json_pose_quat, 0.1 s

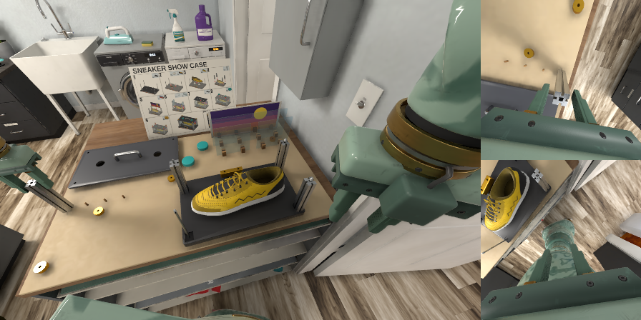R 262 -121 1187, 0 0 -100, -17 -99 0, 38. L 334 605 999, 0 0 -100, -40 92 0, 44. Base. Head 9 47. Camera 131 12 1414, 67 10 -73, 15 -99 0
{"right": {"position": [0.262, -0.121, 1.187], "rotation": [0.002, 0.996, -0.084, -0.002], "gripper": 0.038}, "left": {"position": [0.334, 0.605, 0.999], "rotation": [0.002, 0.204, -0.979, -0.001], "gripper": 0.044}, "base": [0.000, 0.000, 0.000], "head": [0.150, 0.822]}

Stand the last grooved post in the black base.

{"left": {"position": [0.334, 0.605, 0.977], "rotation": [0.001, 0.204, -0.979, -0.001]}}
